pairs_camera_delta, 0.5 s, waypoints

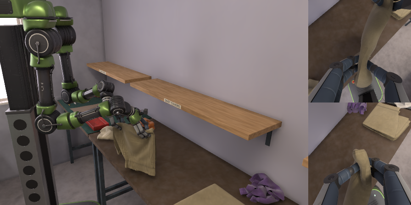R -33 163 1259, 56 80 22, -26 42 -87, 4, tips 0 -5 142, 12 16 146, -12 16 145. L -185 132 1350, 48 85 24, -28 41 -87, 3, tips 0 19 144, 12 -2 146, -12 -1 146. Base. Camera 1607, 0 -94 -33

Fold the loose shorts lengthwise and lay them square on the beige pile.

R: position x=+15 y=-17 z=-59 rotation rx=-5.4 ry=-8.0 rz=-10.0 grip=-4 thumb thumb_x=+0 thumb_y=+15 thumb_z=-9 index index_x=+0 index_y=-16 index_z=-6 middle middle_x=+0 middle_y=-15 middle_z=-6 | L: position x=-5 y=-8 z=-82 rotation rx=-5.0 ry=-5.9 rz=-7.1 grip=-3 thumb thumb_x=+0 thumb_y=-22 thumb_z=-10 index index_x=+0 index_y=+17 index_z=-9 middle middle_x=+0 middle_y=+17 middle_z=-10 | base forward=+0 left=+0 turn_left=+0.0
